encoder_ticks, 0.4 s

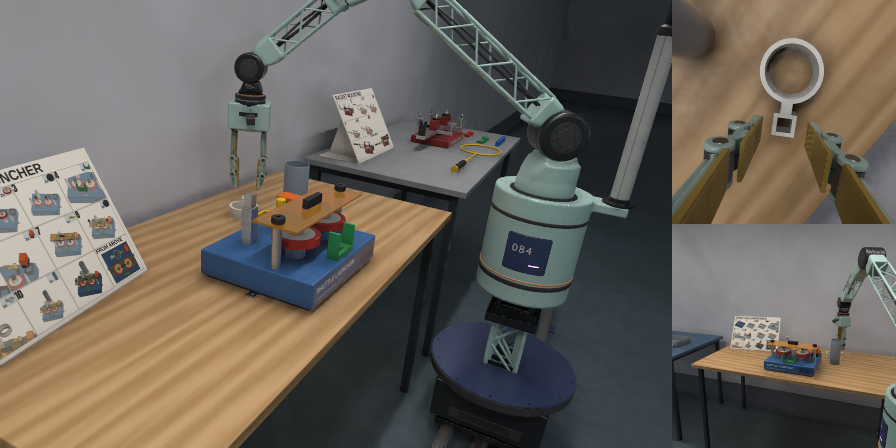R joints 67 50 83 0 48 86, 383 -831 79, 0 0 -100, 46 -89 0, 55. Torso joints 39. Base. Camera 1718 58 570, -86 -37 -36, -43 90 9
2810,2617,2987,2047,2590,3024,55,39,0,0,2048

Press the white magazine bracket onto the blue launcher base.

2810,2629,2991,2045,2573,3026,55,39,0,0,2048
